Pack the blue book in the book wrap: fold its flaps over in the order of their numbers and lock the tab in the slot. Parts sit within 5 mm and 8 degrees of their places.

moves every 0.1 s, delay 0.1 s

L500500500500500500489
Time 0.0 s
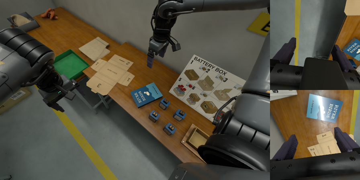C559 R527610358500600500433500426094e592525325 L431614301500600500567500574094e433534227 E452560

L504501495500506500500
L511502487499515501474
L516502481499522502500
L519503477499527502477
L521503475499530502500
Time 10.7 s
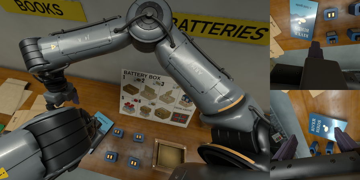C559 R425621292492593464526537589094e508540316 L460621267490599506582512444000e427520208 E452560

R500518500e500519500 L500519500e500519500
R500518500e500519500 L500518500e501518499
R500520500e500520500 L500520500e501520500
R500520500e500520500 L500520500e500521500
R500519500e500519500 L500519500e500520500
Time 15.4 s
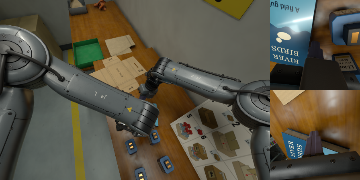C556 R508652328466593488589537527000e572559276 L506651288500599513498513401000e447538290 E509557

R499499489 L500500512
R499498486 L500499515
R499496485 L500495515e498495498
R498493485 L500490515e499491496
R496491485 L501486515
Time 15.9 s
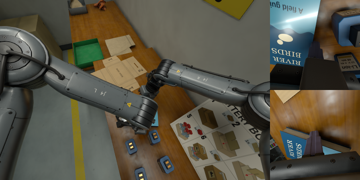C556 R509650327465594492590535527000e576557275 L506651290500600509496509400000e446538290 E509557

R496492486 L501486515
R496496486 L501490516
L501494515
hold
hold
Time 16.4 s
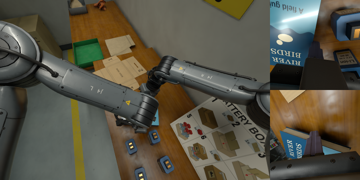C556 R509646327466594493590535527000e577555274 L506647290499600508496508400000e445536289 E509557

R495503496494504500500 L493497528506505499500
R494503507494510499500 L486497541508511498500
R491503514494513499500 L480496550509514498500
R489503516494514499500 L480496553509516498500e477492497
R489504516494515500500 L481496554509517497500
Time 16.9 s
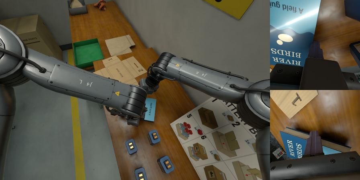C556 R509646337466594499594534510000e573557276 L499647300502599510478511403000e438535289 E509557

R488504516495516501500 L483495554509517497500e471502500
R486504516496516502500 L484494555510517496500e467512503
R485504515496515504500 L486494554509517495500e465518504
R483503514497515506500 L487494553509517495500e467520503
R482503515499515507500 L488495552509517495500e471518501
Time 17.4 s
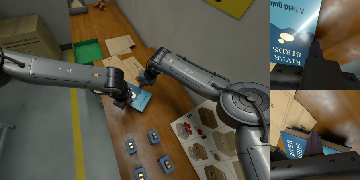C556 R508647353467594511591535478000e564562278 L486648322509599514448517416000e422539290 E509557

R481503515500515508500 L490494551508517494500e477513499
R479503517500514508500 L491494551508516494500e480516500
R477502519501512509500 L491494551508515493500
R474501521503510509500 L492494550507513493500e488516501
R474502523505508509500 L494494549506511493500e493516502
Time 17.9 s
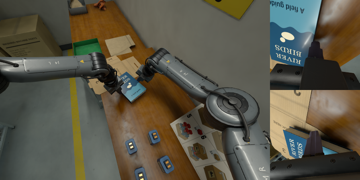C556 R505647367465589529576545454000e559569279 L475648344518597516427524436000e411548290 E509557

R473501524506507510500 L495494548506509493500e499513503
R473501520505505509500 L497494542506508493500
R475500514504503508500 L501494533505507494500
R478500504 L506494521
L511495511
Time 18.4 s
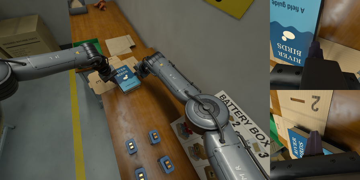C556 R500648381463581545564558449000e549577278 L467648363525595517420530447000e411553292 E509557

hold
R483500493
hold
hold
hold
R483505492 L513497505
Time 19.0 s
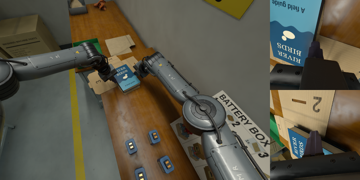C556 R500648382463581546563558449000e547577278 L467648363525595517421530447000e411554292 E509557

R483509493 L513500505
R483509493 L513502504503501496500
R483506493 L512501504
R486503494499497503500 L510499504502501497500
R490501496499498502500 L507497503502501498500
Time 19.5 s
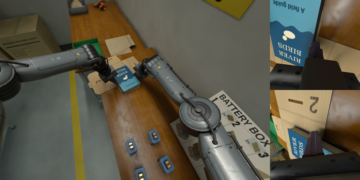C556 R500651382463581546563558449000e545580278 L467650363525595517421531448000e411555293 E509557

R494501497499498501500 L505498502501500499500e497506500
R497501499499499500500 L502498501e495507500
R502500501 L498499499501500499500e494503499
R506500503500500500500 L495499497e493500498
L495499498e494500498
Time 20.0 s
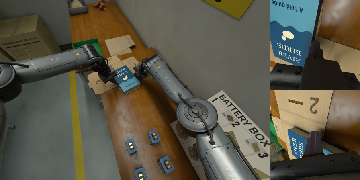C556 R500651382463581545564558449000e544580277 L467651363525595518420530448000e410557292 E509557

R502499501 Le497500499
hold
hold
R504505503499499503500e494508498 L498507498500502498500
R506508506498499504500e487516496 L497513497500504497500
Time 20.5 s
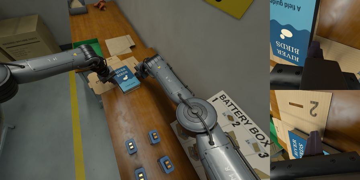C556 R502651383463581546564558449000e544580277 L465650362525595518421531448000e408556292 E509557

R503509504499499503500e491516496 L497514498
R501510499e500508499 L500510498
R507508490498500499500e521490505 L505506490
R511506479494500496500e536478508 L509505479499500501500
R515506467492499494500e542479507 L513506467
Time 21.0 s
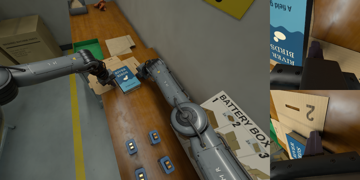C556 R504654383459580543562559448000e544584277 L465655361528594518420533451000e406559291 E509557

R516507460491498494500 L515506460498501502500
R515506457489498494500 L514506459497501503500
R514506458489498493500 L514506461497500503500
R513506463490498493500 L513506464497500502500
R511506469490498495500 L511506469
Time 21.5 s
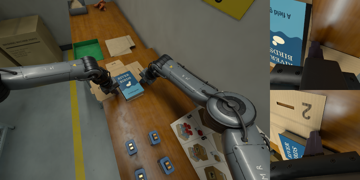C556 R511655367467589530568545442000e564573278 L472655344525596516418529450000e402557289 E509557

R507503480493499497500 L506506479498501501500
L503506489498501501500
L502505493
R501502495
R501502495499500499500
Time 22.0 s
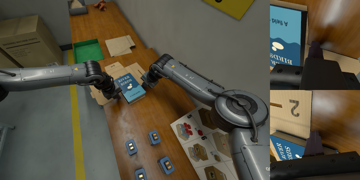C556 R514655359471593522570537439000e566571278 L474655337523596515418528451000e402557289 E509557

hold
L501504495
R499498501500500500500 L499500499499500500500
R497494506501500501500 L497494505
R493493515502499502500 L494493514500499500500
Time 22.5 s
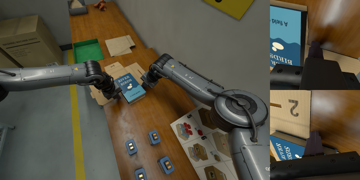C556 R513655359471593522571536439000e565571278 L474655337523596515417527451000e402556289 E509557

R489495523503499502500 L492496522501498499500
R488499526503499502500 L490500524
R488501524503499502500 L490501522500499499500
R491503517503499501500 L493505515
R496507508e483512497 L496509506
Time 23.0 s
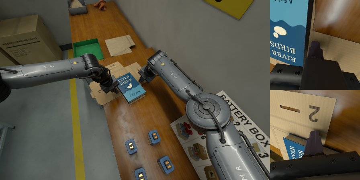C556 R508654370467591525570542442000e546576278 L470653348524596515419528449000e403557290 E509557

R505508492497500498500e509496502 L504508491499500501500
R512505475492500495500 L510505475e500495499
R518506459488500492500 L515506460498501502500e500495499
R519506449486500491500 L517506451497502503500
R519506447486500492500 L517506450497502503500
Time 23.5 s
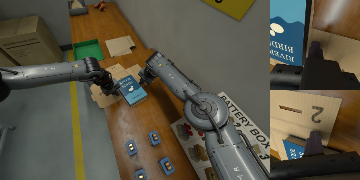C556 R511655364473594518573533440000e550573278 L472655341522596515418527449000e403556289 E509557

R519506448487500493500 L516506451497502503500
R519506448489500494500 L517506451497503503500
R519505448490501495500 L516506452497503504500e512496504
R517505453491501496500 L514506457497502503500e514496504
R514506462493501497500 L512505464497501502500
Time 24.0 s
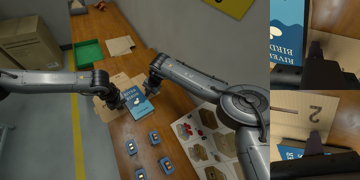C556 R520655339484599500575512435000e568564277 L481655318517598511415520452000e406554290 E509557

R508506475495500498500 L507506476
R504505485 L503506486
hold
hold
R501498495 L503498495499499500500
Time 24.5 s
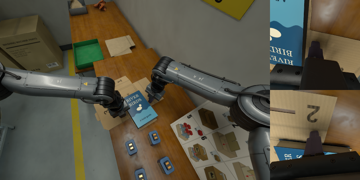C556 R524655330487599495575506434000e574563276 L484655309515598509414518452000e409553291 E509557

R501492496499498500500 L506491495499498500500
R499491495500497500500 L511490496500498500500
R497493494499497500500 L514493499500498500500
R494496493 L513496501500498500500
R491498493 L511499503
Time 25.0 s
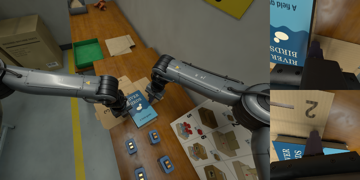C556 R524652328488599493577505437000e575561276 L488652308515598509416517449000e412552292 E509557

R490500493 L510499505
R487498492 L512498507
R485493493 L511492508
R483489497 L509487511
R477491508 L503487522
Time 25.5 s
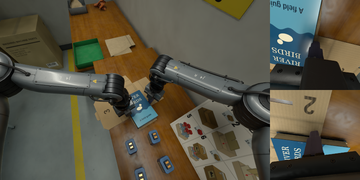C556 R523651327491599494577503436000e574560276 L490651309511599507415513448000e416551293 E509557

R470496519 L496492532
R466500523 L491495536e490500497
R466502522 L492496535503501495500e490499497
R470502518498499504500 L496496531
R473501512 L500496525
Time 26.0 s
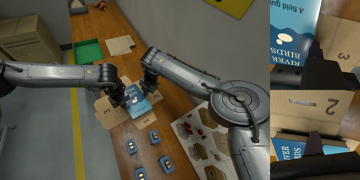C556 R515648338491599494577503436000e555561278 L482649321511599506415512448000e412550291 E509557

R479501504 L505496517
R483501497
hold
hold
hold
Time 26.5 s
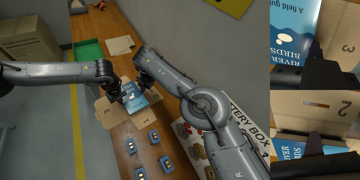C556 R512648343492600494577503436000e542565277 L479650326511599506415513448000e410551291 E509557

R483505495498498505500 L511497507503500496500
R482509495498497505500 L510499507503499496500
R483510494 L511501507
R485509494 L511501506
R489505495498498503500 L509499505502500496500
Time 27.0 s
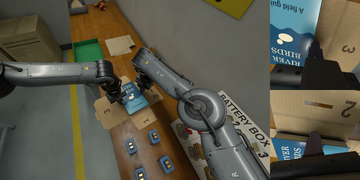C556 R511651344491599495577503437000e541567277 L478651326510599507416512447000e411551292 E509557

R492501496498499502500 L507498503501500497500
R495501497498500502500 L504499502501500498500
R499500498499500501500 L502500501500500498500
R503500501 L499500499
R506499503 L496500497500500499500
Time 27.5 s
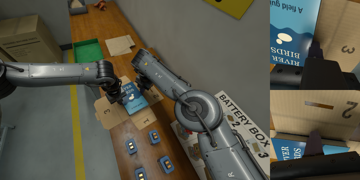C556 R511652344492600494578503437000e540568277 L478652326510599506416511447000e411552292 E509557

L495500497
R502499501500500500500
hold
hold
R504487500500501500510e508488501 L496487500500498500510
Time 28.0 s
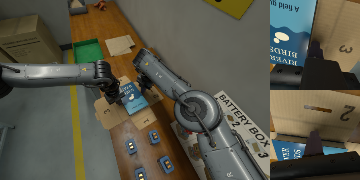C556 R513651345492599494578503437000e540568277 L477652325510599506416512447000e409552291 E509557

R508477498500502500521e519475501 L492475502499494500521
R510480489501505499500e539473502 L491478513498484501500
R509490478502508499530e551480501 L491489522496474502527
R509494473503509499500e553485498 L492495526495469503500
R508495472503510499511 L491497527495468503509
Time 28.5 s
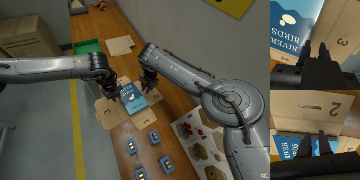C556 R516644340492600496573503431028e555558278 L473643330508600505430509429030e408549290 E509557

R507496471502509499500 L490498527495469503500
R507497471502509499509e531487492 L490497528495469503509
R507498471502509499500e528487491 L491497528496469502500
R508498471502509499508e525493492 L492498527496469502509e525504506
R506500470501508499500 L493500528496469502500e531501505
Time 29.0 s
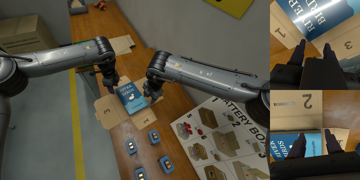C556 R521642325494600503559506420049e576551274 L467642345502600498483498401048e418552294 E509557

R505502469501506499507 L495501530497469502506
R503505468501504499500 L497504532498469501500
R501508469 L500508531499471501503
R499513476 L500513524500479501500e538522502
R500516485 L501515515501487500500e523519500
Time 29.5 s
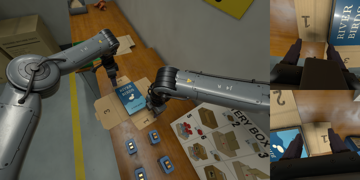C556 R523643308497600507551507414064e587552271 L465644361503600493541492409067e439560297 E509557

R499511493 L499510508501494500500
R499504498499500500503
hold
R500499501500500500500
hold
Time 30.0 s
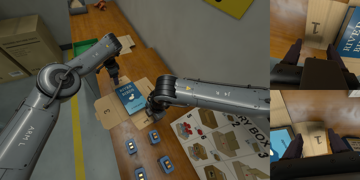C556 R523648304497600506551506414064e588554271 L465648365504600494551493414067e446565297 E509557

R500500500
hold
hold
hold
R500510500 L499511500
R499519501 L499520500
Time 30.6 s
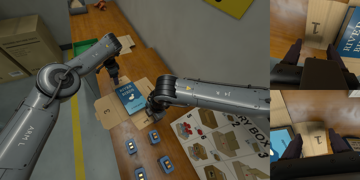C556 R523648304497600506551507414067e588554271 L465648365504600494551493414067e446565297 E509557

R499519500 L499520499
R500514500 L500513500
L501507501
R500502501 L501502500
R499501502501500501500 L502502497
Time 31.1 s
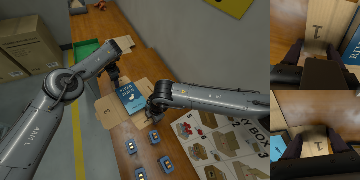C556 R523656304497600506551507414067e587559272 L465655365503600494551493414066e446570297 E509557

R497501505 L503502495
R496501507501500500497 L504501492
R496501507 L505501492
R497501505501500501497 L503501494
R497500505 L503500495
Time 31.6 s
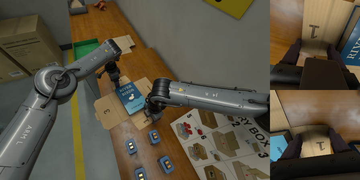C556 R522656306498600505551505414068e585559273 L466656364503600495551495414069e442568297 E509557

R497495505 L504495495
R496489505 L504490495
R495483506 L505485494
R494480508e498486498 L506482492
R493479510 L508481490
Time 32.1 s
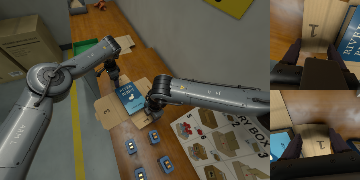C556 R522651306497600504551505414068e585557272 L466650363503600496552495415069e440565297 E509557

R492480512502500501507 L508482489
R491482513 L509484488e491484498
R493486511 L508488489e495485498
R500496498 L501498499e503495499
R509508486 L493508512e515510501
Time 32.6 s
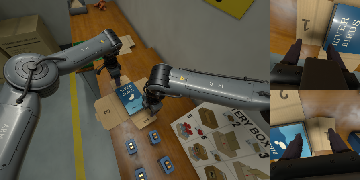C556 R519642311497600506551507415066e582551272 L469642359503600495551494414067e436557296 E509557

R510518484 L491518515
R508523488 L493523512
R504524493 L496524507
R501522497 L498522502
R500514499 L499514501
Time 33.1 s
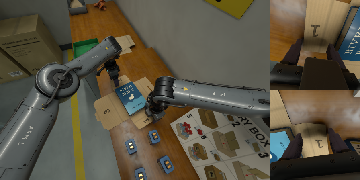C556 R522652305497600506551507414066e587556272 L466652365504600494551493414067e445566297 E509557

hold
hold
L501500500
R500500501 L501500499
R498500504 L502500495500499500500
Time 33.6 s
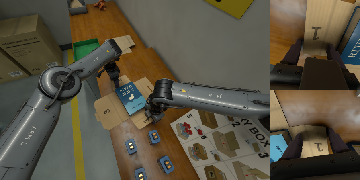C556 R522655305497600506551507415066e587558272 L465655365503600494551493414067e445568297 E509557

R496498508500500501500 L504498492
R495492508 L503491492
R495485508 L505485492
R493480510 L508481489
R493478511 L510480486499500499508
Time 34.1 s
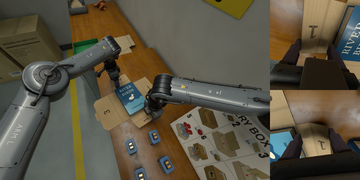C556 R521650308496600505552506415067e585557272 L467650362503600495552494415069e439564297 E509557

R492478511500500502500e494486499 L511481483500500498500
R492480512499500503500 L512482481500501496517
R491483514498500504500 L512484480501500495500e474483496
R490485516498500504500 L512485481502500496507e474482494
R489487517498500504500 L513488478502500495500e474487494
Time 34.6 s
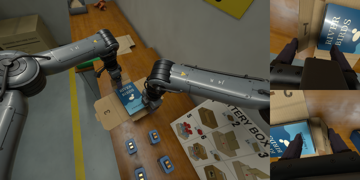C556 R517640314492600503551507414066e582551272 L472640353507600498552494415092e427555295 E509557

R489490518498499505500 L514490477502500494500
R488493520497499506500 L513494476502500494500
R488496521496500506500 L514496477503500494500
R487500522497500506500 L513500478503499494500
R487505521497499506500 L513505479503499494500
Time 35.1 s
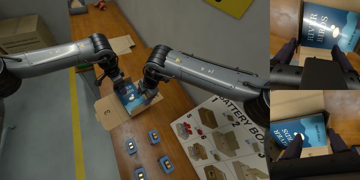C556 R510636325482598497551507414066e574552274 L480636341517598504552494415094e413551292 E509557

R490510517498499505500 L511510482502500495500
R492514513499500503500 L508514486501500496500
R494516510 L506517489
R496517507 L504518492
R497515505500500500500 L504515493500500500500
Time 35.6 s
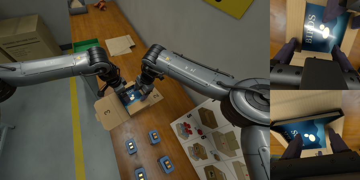C556 R505642333476597493551507415066e565558277 L484642333524597508552494415093e406556291 E509557

R498513504 L504511492501500501500
R498507502 L503506494
L501503497
R499502500
hold
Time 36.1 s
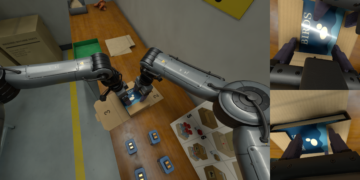C556 R505646334476597493551506414066e562561278 L486645331523597509552496415094e407558292 E509557

hold
L501502497500500500500
L502502495502500501500
L503502494502499502500
L503502495502499501500
L502504497
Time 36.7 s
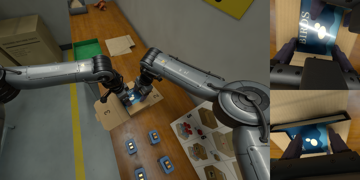C556 R505646334476597493551506414066e561561278 L486646329521597512553499415094e407558292 E509557

L500506499500500500500
L500506499e504499501
L500507499
hold
hold
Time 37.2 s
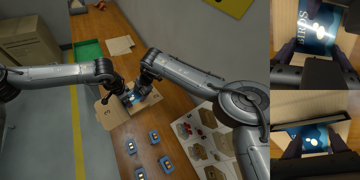C556 R505646334476597493551506414066e562561278 L487647329521597513553500415094e408558292 E509557

R509494504501500499497
R520488509501499497500
R531489514501494494494
R533494514501488492492
R528498513502482494500
